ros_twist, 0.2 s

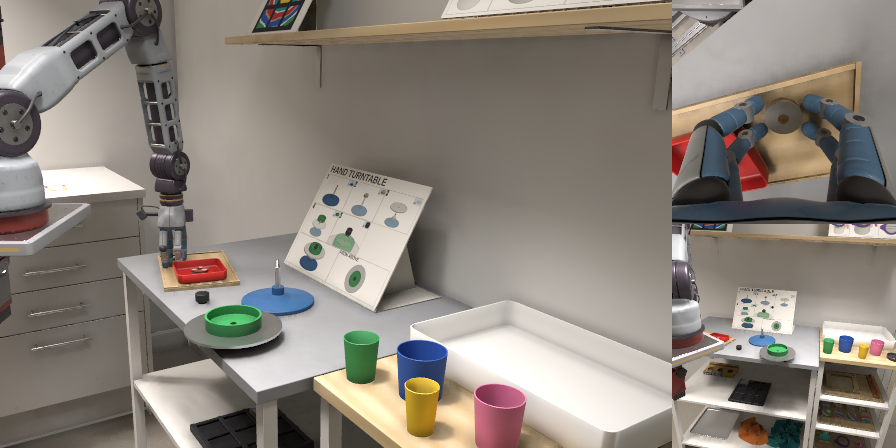R 440 386 23, 0 0 -100, -3 100 0, 42, tips 18 -29 147, 18 29 147, -18 29 146, -18 -29 146. Base. Camera 779 -1285 523, 5 97 -24, 100 -5 1

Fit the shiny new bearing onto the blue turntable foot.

twist: {linear: {x: 0.000, y: 0.000, z: 0.000}, angular: {x: 0.00, y: 0.00, z: 0.00}}
gripper: {position: 0.035}
thumb: {thumb_x: 0.000, thumb_y: 0.023, thumb_z: 0.000}
index: {index_x: 0.000, index_y: -0.020, index_z: -0.001}
middle: {middle_x: 0.000, middle_y: -0.020, middle_z: -0.001}
ring: {ring_x: 0.000, ring_y: 0.026, ring_z: -0.002}
cmd_vel: {linear: {x: 0.000, y: 0.000}, angular: {z: 0.00}}
